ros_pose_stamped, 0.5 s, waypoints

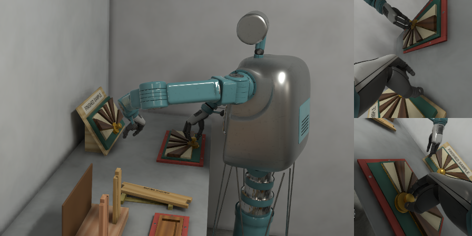R 351 -30 820, 0 0 -100, 69 73 0, 22, tips 14 28 124, 24 65 125, 7 65 125. L 542 220 863, 48 -2 -88, 19 98 8, 26, tips 15 -18 124, 15 -75 126, 7 -44 74. Base. Camera -404 1533 1529, 45 -83 -34, -86 -50 7
right_pose: {position: {x: 0.3509, y: -0.0297, z: 0.8196}, orientation: {x: -0.368, y: -0.930, z: 0.002, w: 0.001}}
right_gripper: {position: 0.0218}
right_thumb: {thumb_x: 0.0144, thumb_y: 0.0282, thumb_z: 0.1244}
right_index: {index_x: 0.0241, index_y: 0.0649, index_z: 0.1254}
right_middle: {middle_x: 0.0067, middle_y: 0.0651, middle_z: 0.1255}
left_pose: {position: {x: 0.5416, y: 0.2203, z: 0.8629}, orientation: {x: 0.104, y: 0.963, z: 0.016, w: 0.248}}
left_gripper: {position: 0.0260}
left_thumb: {thumb_x: 0.0152, thumb_y: -0.0184, thumb_z: 0.1244}
left_index: {index_x: 0.0153, index_y: -0.0751, index_z: 0.1256}
left_middle: {middle_x: 0.0066, middle_y: -0.0437, middle_z: 0.0742}
base: {forward: 0.0000, left: 0.0000, turn_left: 0.000}

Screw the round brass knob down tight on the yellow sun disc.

right_pose: {position: {x: 0.3511, y: -0.0292, z: 0.8202}, orientation: {x: -0.456, y: -0.890, z: 0.000, w: 0.000}}
right_gripper: {position: 0.0069}
right_thumb: {thumb_x: 0.0166, thumb_y: 0.0390, thumb_z: 0.1219}
right_index: {index_x: 0.0231, index_y: 0.0589, index_z: 0.1237}
right_middle: {middle_x: 0.0065, middle_y: 0.0592, middle_z: 0.1234}
left_pose: {position: {x: 0.5417, y: 0.2203, z: 0.8629}, orientation: {x: 0.104, y: 0.963, z: 0.017, w: 0.248}}
left_thumb: {thumb_x: 0.0152, thumb_y: -0.0181, thumb_z: 0.1244}
left_index: {index_x: 0.0153, index_y: -0.0749, index_z: 0.1256}
left_middle: {middle_x: 0.0066, middle_y: -0.0438, middle_z: 0.0736}
base: {forward: -0.0001, left: 0.0000, turn_left: 0.000}
